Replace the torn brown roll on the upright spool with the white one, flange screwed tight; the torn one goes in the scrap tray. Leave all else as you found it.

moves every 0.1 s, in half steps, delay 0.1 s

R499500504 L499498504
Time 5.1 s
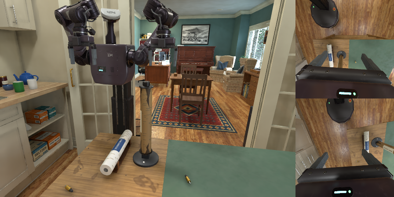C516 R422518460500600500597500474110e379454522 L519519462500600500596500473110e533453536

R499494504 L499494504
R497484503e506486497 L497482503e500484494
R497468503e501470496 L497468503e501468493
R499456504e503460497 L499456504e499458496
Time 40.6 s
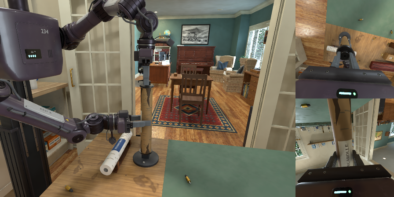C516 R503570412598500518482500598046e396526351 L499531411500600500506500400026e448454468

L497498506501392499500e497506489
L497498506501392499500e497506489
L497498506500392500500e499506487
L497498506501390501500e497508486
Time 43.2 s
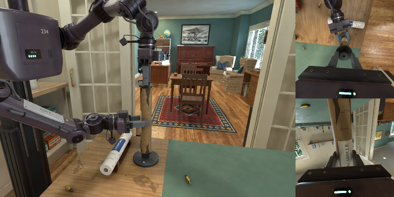C516 R503570412598500518482499598046e396526351 L500531411500600500523500597038e449455468

L494498503500608500500
L497498503500608500500
L497500503500608500500e492494491
L496500501500608500500e497502492
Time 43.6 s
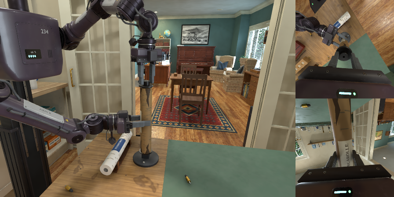C516 R503570412598500518482499598046e396526351 L500531411500600500587500549038e446451468

L496498501500608500500e500506492
L496498501500608500500e500508492
L497500503500608500500e500508492
L497500503500608500500e500508492
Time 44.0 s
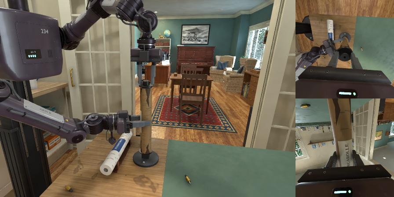C516 R503570412598500518482499598046e396526351 L499531411500600500595500468038e446450468

L496498501500608500500e500508492
L496498501499608501500e501510493
L497498503499608501500e501510493
L497500503500608500500e500508492
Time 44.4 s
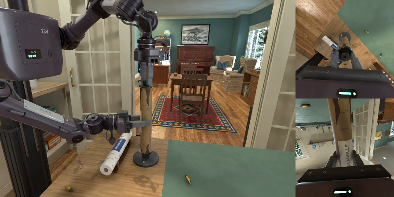C516 R503570412598500518482499598046e396526351 L499531411500600500539500408038e446450468

L496500501500608500500e499506493
L496500501500608500500e500508492
L496498501499608499500e501508493
L496498501500608500500e499508493
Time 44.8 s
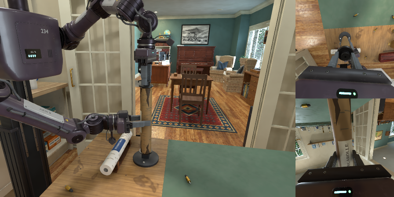C516 R503570412598500518482499598046e396526351 L499531411500600500449500414038e446450468

L497498503500608500500e499508490
L497498503500608500500e500508492
L497498503499608501500e500506492
L497500503499608501500e500506492
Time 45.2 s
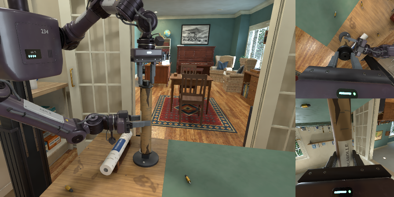C516 R503570412598500518482499598046e396526351 L499531411500600500405500470038e446450468

L496500501500608500500e500508492
L497500503500584500500
L496498501500540500500
hold
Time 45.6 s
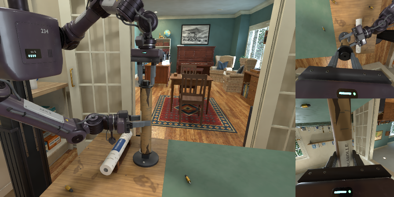C516 R503570412598500518482499598046e396526351 L500531411500600500407500538038e446450468

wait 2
L496500504500498500462
hold
L497500503500500500500
hold
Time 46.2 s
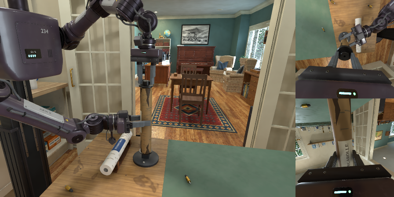C516 R503570412598500518482499598046e396526351 L499531411500600500408500538038e446449468

hold
hold
L497498503500476500500
L497498503500430500500e511530492
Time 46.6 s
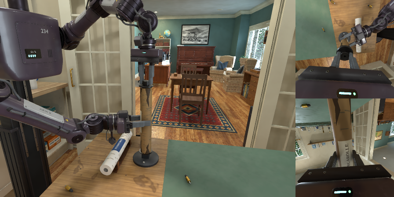C516 R503570412598500518482499598046e396526351 L499531411500600500408500538026e445449468

L497498503500400500500
L497498503500394500500e509524492
L494498503500392500500e503512492
L494498503501392499500e499508493
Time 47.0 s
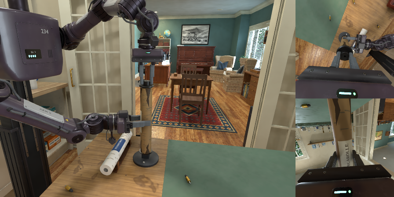C516 R503570412598500518482499598046e396526351 L500531411499600500404499473026e448454468

L496498504501392499500e497506492
L497498503500392500500e497504492
L497498503500392500500e497504489
L496498504501392499500e497506489
